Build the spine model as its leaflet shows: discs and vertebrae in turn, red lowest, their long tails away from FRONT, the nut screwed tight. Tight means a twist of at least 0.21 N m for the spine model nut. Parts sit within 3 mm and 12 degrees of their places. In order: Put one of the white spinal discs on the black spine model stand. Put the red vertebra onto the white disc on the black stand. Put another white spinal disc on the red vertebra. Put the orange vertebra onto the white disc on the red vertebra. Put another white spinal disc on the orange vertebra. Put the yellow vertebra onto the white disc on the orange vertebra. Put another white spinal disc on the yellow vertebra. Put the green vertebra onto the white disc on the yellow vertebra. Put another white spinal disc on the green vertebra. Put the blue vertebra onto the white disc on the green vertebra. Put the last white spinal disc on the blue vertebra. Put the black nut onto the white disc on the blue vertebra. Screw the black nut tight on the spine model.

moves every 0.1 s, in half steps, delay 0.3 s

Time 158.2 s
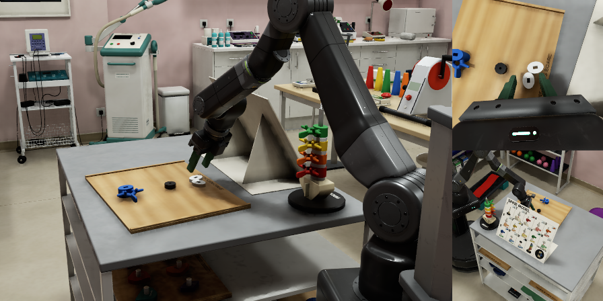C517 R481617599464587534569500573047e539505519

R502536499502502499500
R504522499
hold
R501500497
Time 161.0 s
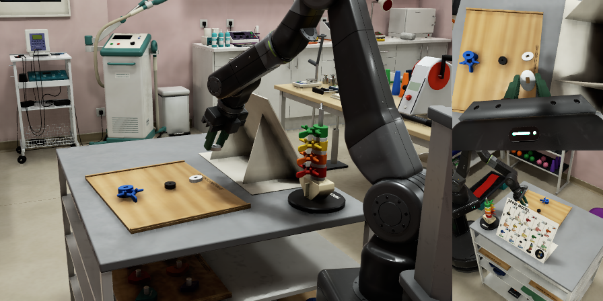C517 R496594589470587540579500561032e557490499

R572422471500510500500
R576426476499510498500
R580428479499510498500
R583430482500510500500
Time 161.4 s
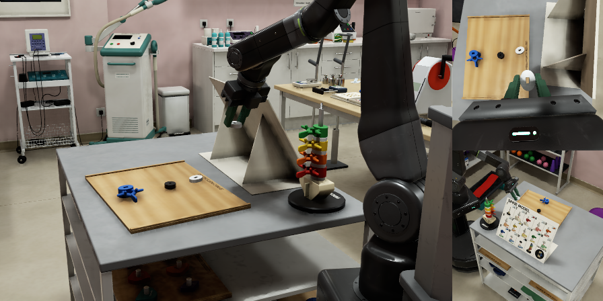C517 R510576581473587542584500554032e573484485

R587436482500508500500
R592444485500508500500
R597454485502510499500
R599470484499510498500
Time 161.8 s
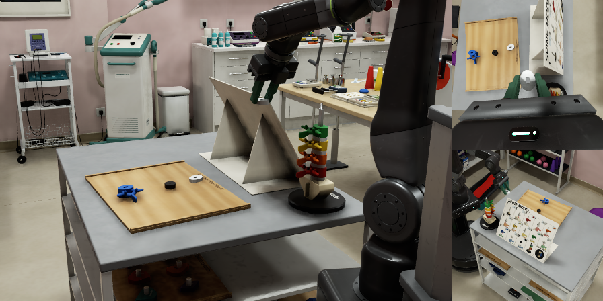C517 R528561576476587544588500548032e585483471

R597498485499508498500
R588522489499506498500
R559532493
R531534497
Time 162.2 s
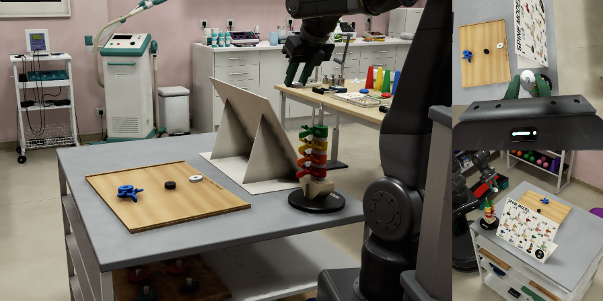C517 R549552573479586545591500542032e591484459

R512526498
R504514500
hold
R500502500
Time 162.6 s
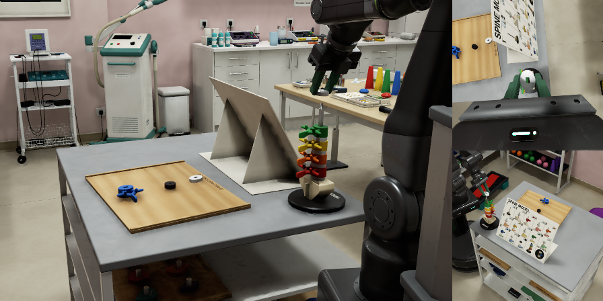C517 R560559571480587546592500540032e591484457

hold
hold
hold
hold
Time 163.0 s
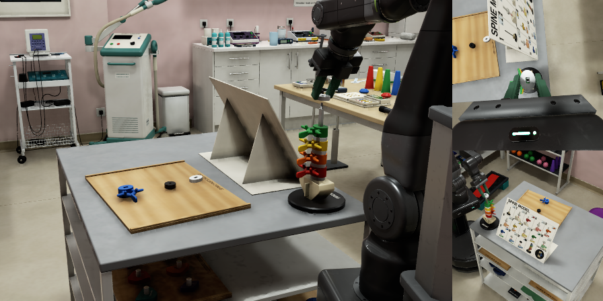C517 R561560571480587546592500540032e591484457

R498500501
hold
hold
R501500502
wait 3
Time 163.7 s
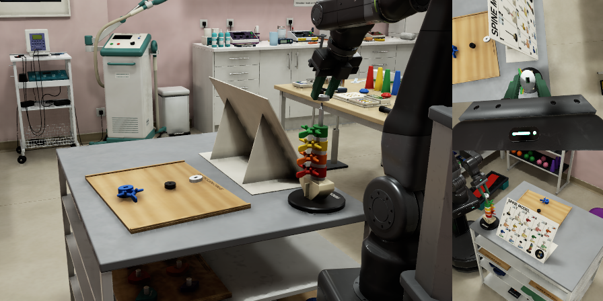C517 R560560571480587546592500540032e591484458

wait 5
R500502500500502500500
R500504500
R500506500500502500500
R500508500
R500510500
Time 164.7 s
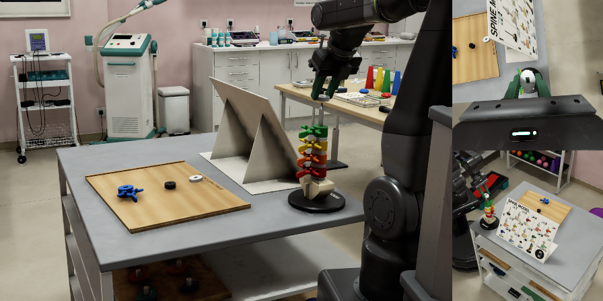C517 R560561571481587546592500539032e591484458

R500510500
R500510500
R500510500
R500508500
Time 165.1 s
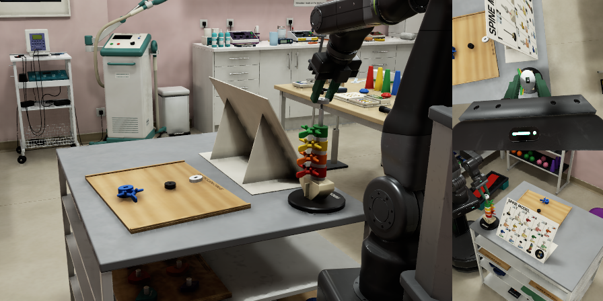C517 R560563571481587546592500539032e590484458

R500508500
R500510500
R500510500
R500510500
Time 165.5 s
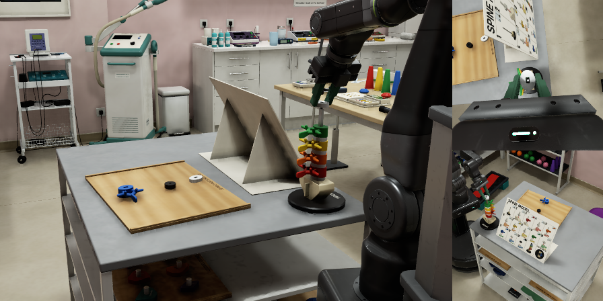C517 R560565571481587546592500539032e590484459

R502508499
R502506499
hold
hold
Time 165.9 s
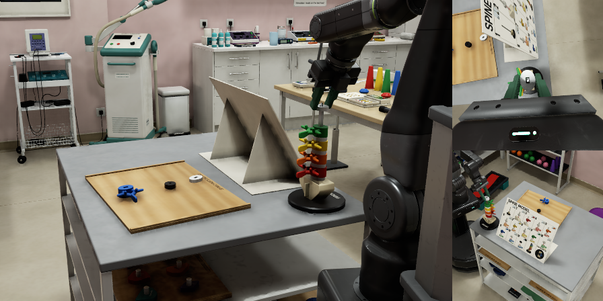C517 R560567571481587546592500539032e590484460

hold
R500510500
R500524500
R500536500
R500542500
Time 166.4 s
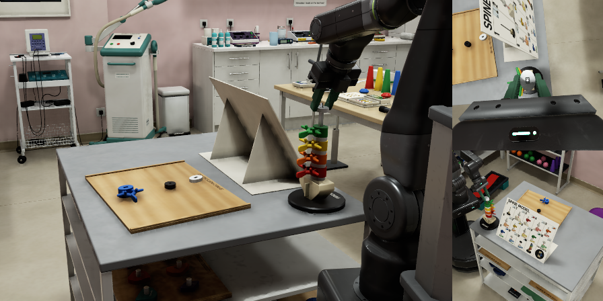C517 R561568571481587546592500539032e590484460

R500532500
R500518500500500500514
R500508500500500500510
hold
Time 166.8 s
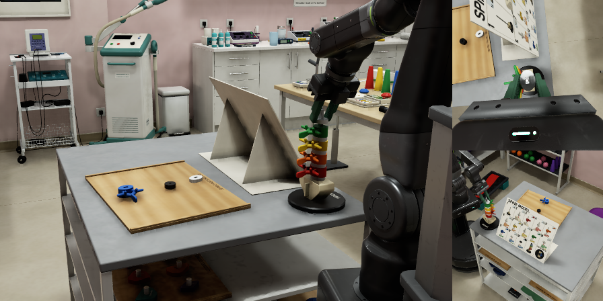C517 R560576571481587546592500539032e588483464

hold
hold
hold
R504488492500500500514
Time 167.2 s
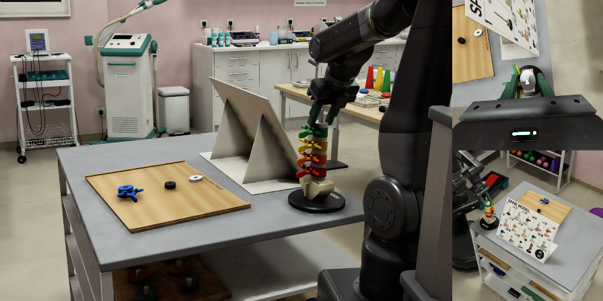C517 R560577571481587546592500539042e588483465

R505474485
R500450477
R488430474500498500500
R462428484501496502500
R434442495501496502500
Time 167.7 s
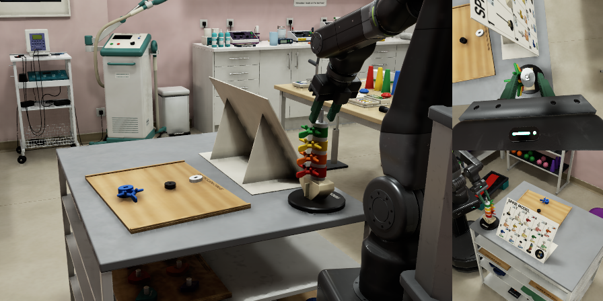C517 R561571568481587546592500539047e591484459

R410470506503496501500
R397496511503494501500
R394514514503494501500
R396524513503496503500
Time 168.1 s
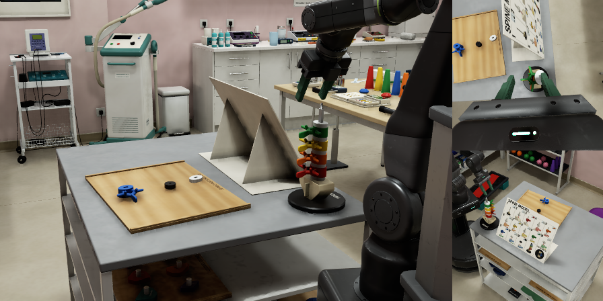C517 R548559567479586547591500541056e594484458

R396530513504496505500
R398534513503496503500
R400536512503496503500
R400538512503496503500
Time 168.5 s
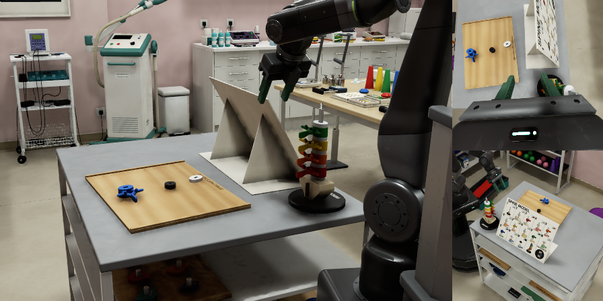C517 R524563569477585548590500544056e587483470

R401538514503496503500
R401538514503494503500
R400538512503494503500
R402538511503496503500
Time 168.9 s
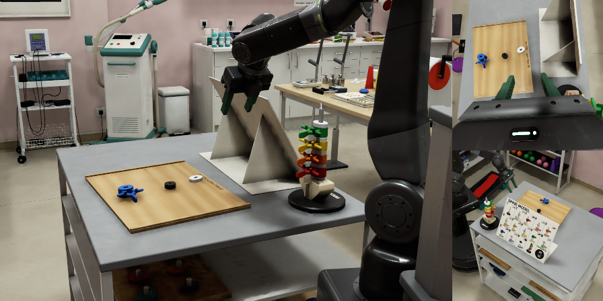C517 R502572572475583549589499546056e572484482

R402538511501496502500
R404538510501494502500
R404540512501494502500
R405542510501494502500
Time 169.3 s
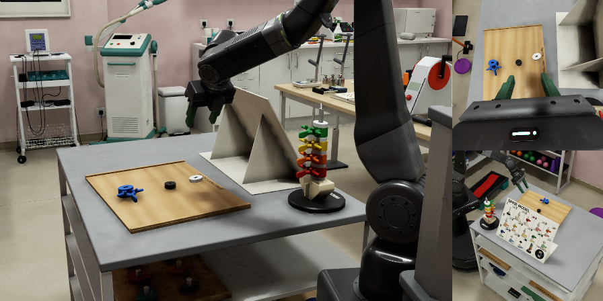C517 R479580575473582550587499549056e555489491

R407546509501494502500
R409550508501494504500
R413556507
R419562505503496501500
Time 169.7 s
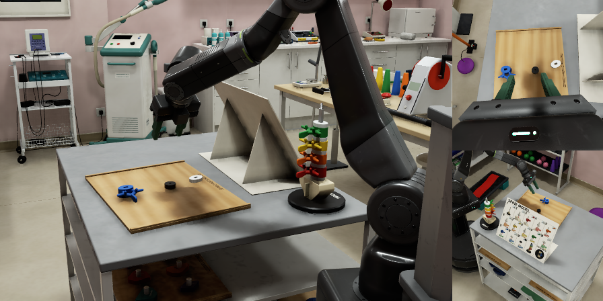C517 R458589577470582549585500553056e538497498

R429566505503496501500
R443568502
R464556501501498502500
R483540500
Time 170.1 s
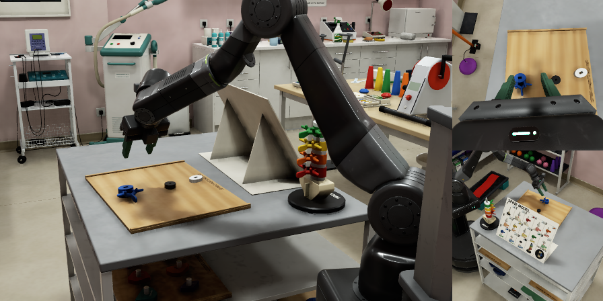C517 R439603578468581549583500555056e521509503

R496522500
R500512500
hold
R502500499
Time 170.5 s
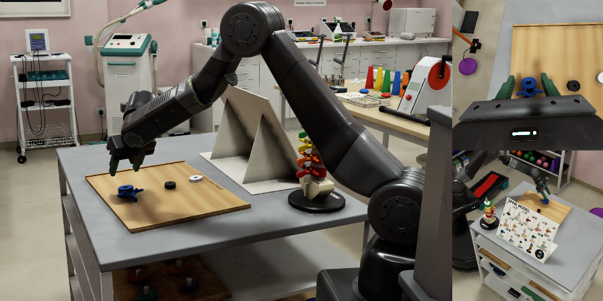C517 R433613579467581549583500556056e515515505

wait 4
R504496499
R506496498
hold
hold
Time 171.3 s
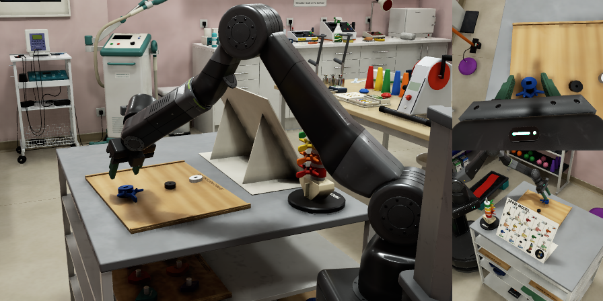C517 R433614579467581549583500556056e515516506

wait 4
R501510497500498500500
R501524497500494500500
R502540499
R504546499500498500500
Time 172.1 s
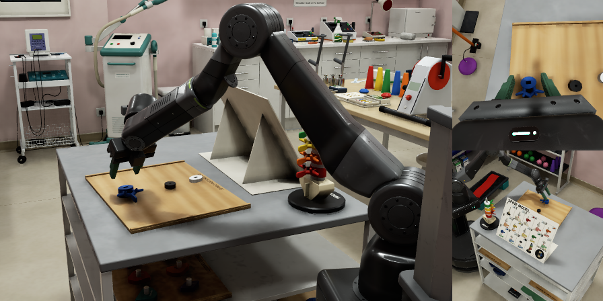C517 R434615579467581549583500556056e515516506

R503536497
R502520499
R502508499
hold
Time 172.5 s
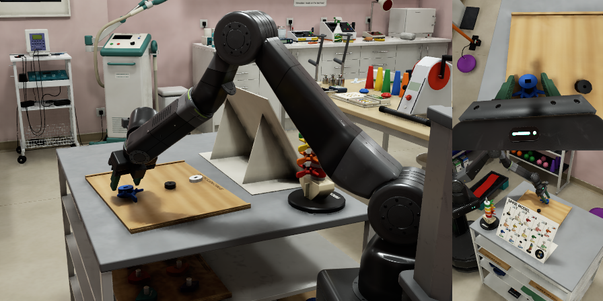C517 R434624578466581548581500558056e512520508

hold
R501498497500498500460
R501498497500500500460
R502498499500500500460
R502498499500500500460
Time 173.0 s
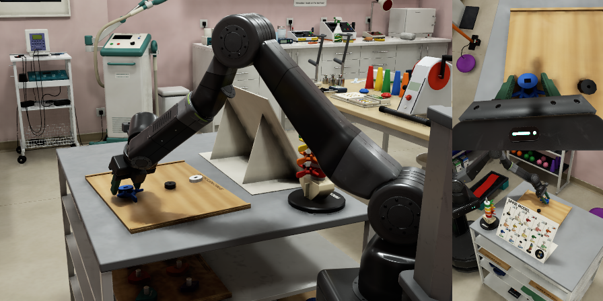C517 R434625579466581548581500558056e511520508

R504498499500500500490
R504498499501500502490
R502498499501500502490
hold
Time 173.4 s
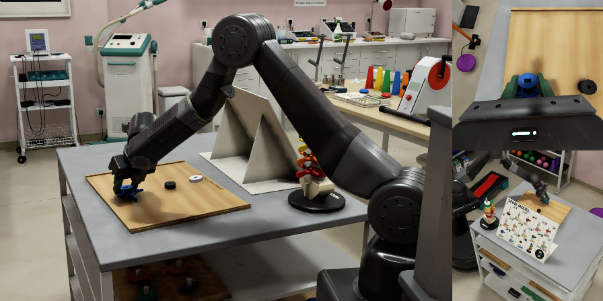C517 R434625579466581547581500558041e511520508

hold
hold
hold
R504484499
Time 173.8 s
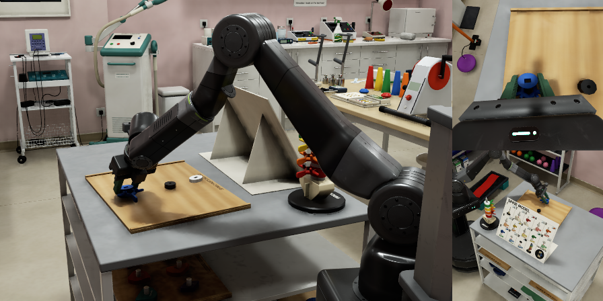C517 R434625579466581548581500559041e511520508

R506468498500502500500
R520444497500508500500
R535426497500516500500
R557418498500524500500
R573420496500530500500
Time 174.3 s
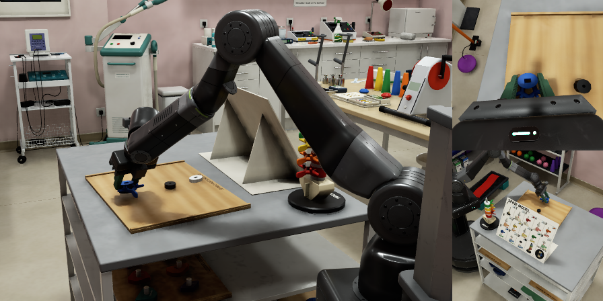C517 R435619578467581548583500556041e514516507

R584426496499536498500
R588430497499538498500
R588434497500538500500
R591436498500538500500
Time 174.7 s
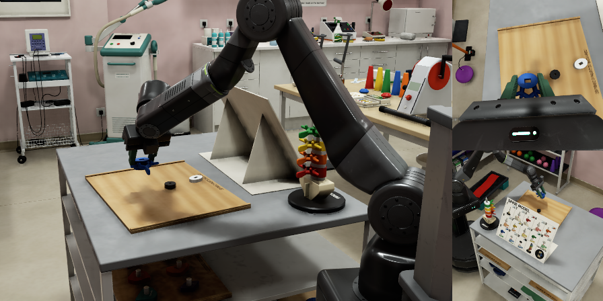C517 R450601578478581554593500537041e526505501

R595438497501538497500
R597440496501538497500
R597440496500538500500
R597440496500538500500
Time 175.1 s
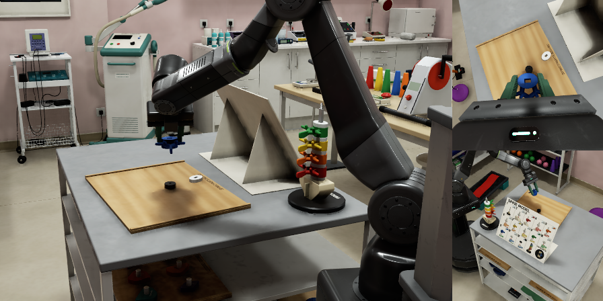C517 R470587577494581558600500509041e538496496

R597438496500538500500
R597440496499538498500
R599442495499538498500
R598442493500538500500
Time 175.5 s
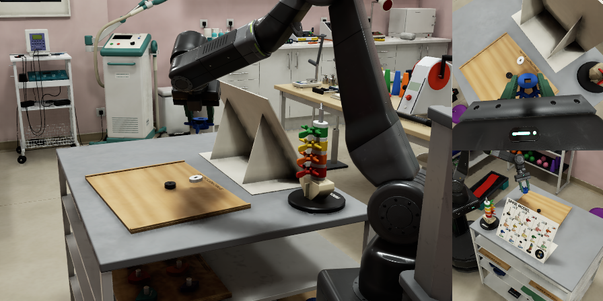C517 R491574576510581558598501481041e551490491

R600442493500538500500
R600444493499538498500
R600446493499538498500
R599450491499538498500
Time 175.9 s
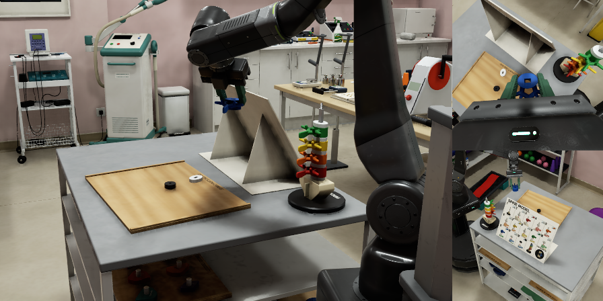C517 R512561575526581552589501454041e562486487

R601454490500538500500
R601460490500538500500
R603472489499538498500
R602490492499538498500
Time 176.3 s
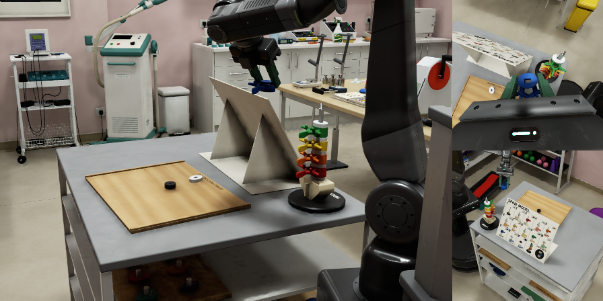C517 R534550573540581542573500431041e571484483

R593516493502534499500
R581538493501528497500
R552544497499518498500
R525538499500510500500
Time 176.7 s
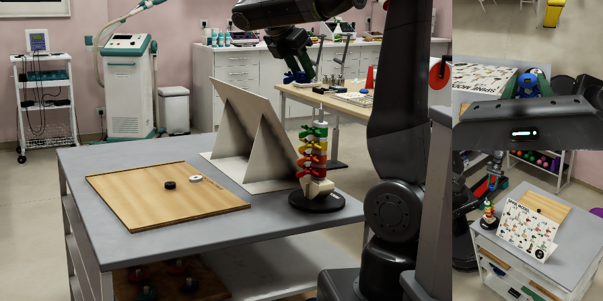C517 R555549571550581530551501414041e577483480

R510524498
R504514499
hold
hold
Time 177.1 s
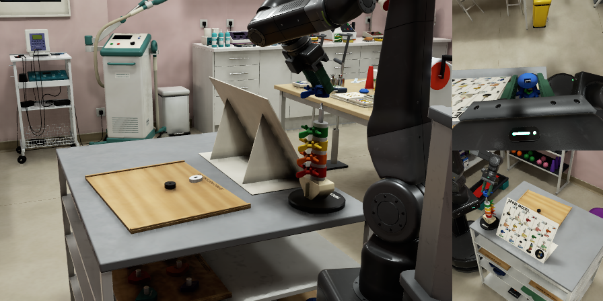C517 R563557571553581525543500410041e577483481

hold
hold
R500500500
hold
hold
R499500498
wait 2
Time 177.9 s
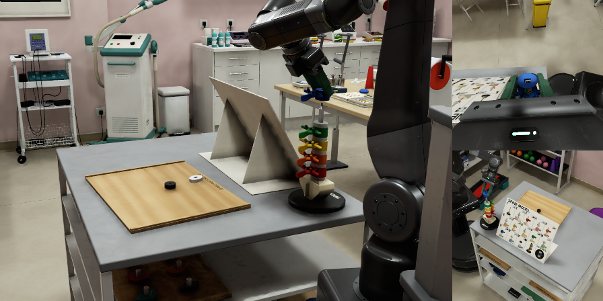C517 R563558571553581525543500410041e577483481

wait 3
R502500499
R502504499
R502506499
R502508499
R500508500
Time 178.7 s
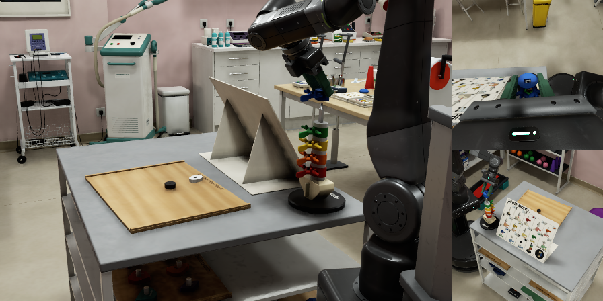C517 R563558571553581525543500410041e577484481

R500508500
R502508499
R502508499
R502510499
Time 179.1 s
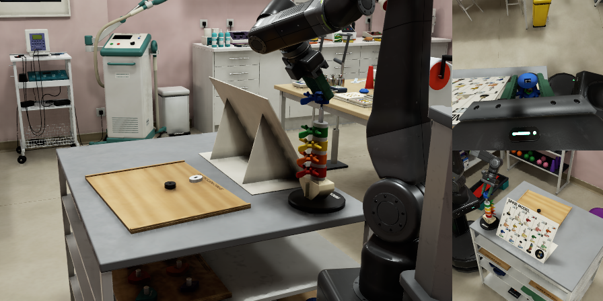C517 R562560571553581525543500410041e576484482

R500510500
R500508500500498500500
R501508497
R501508497
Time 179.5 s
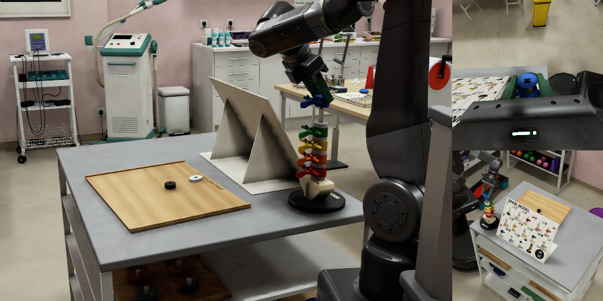C517 R563562571553581525543500410041e576484483

R502508499
R502506499
hold
hold
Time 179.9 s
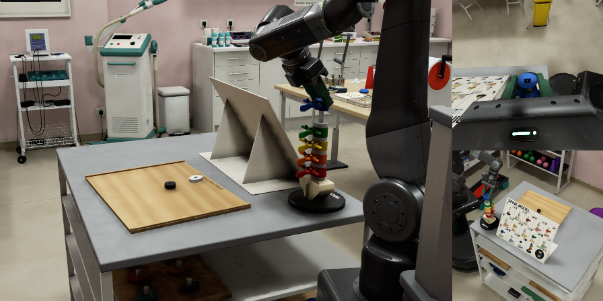C517 R563564571553581526544500410041e576484483

hold
R499508498
R499518498
R499526498
R499530498
R499524498
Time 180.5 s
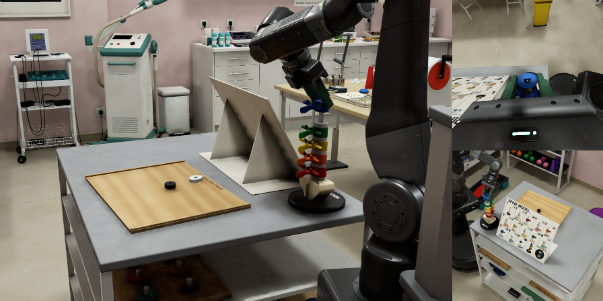C517 R563566571553581526544500410041e575484484

R501514497500500500515
R501506497500500500510
hold
hold
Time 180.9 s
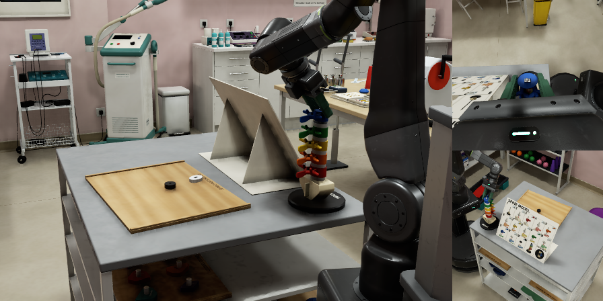C517 R563572571553581526544500410041e574484485

hold
R500500500
hold
hold
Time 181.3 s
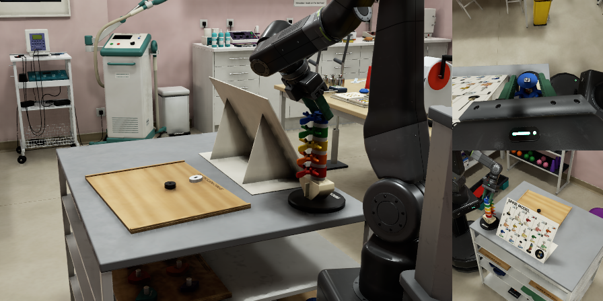C517 R563572571553581526544500410051e573484485

hold
R492490496
R480480493
R454472492499496503500
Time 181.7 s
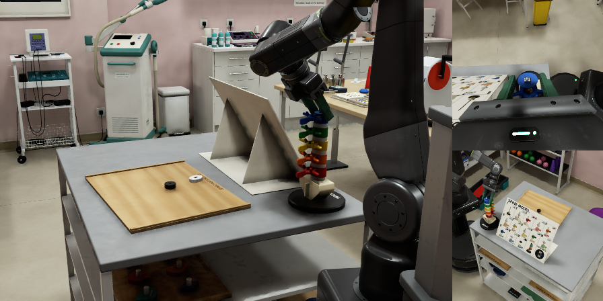C517 R562572571553581526544500410051e573484486

R429470492499492503496
R409482502499490503500
R401500514499486503500
R401518526498484501506
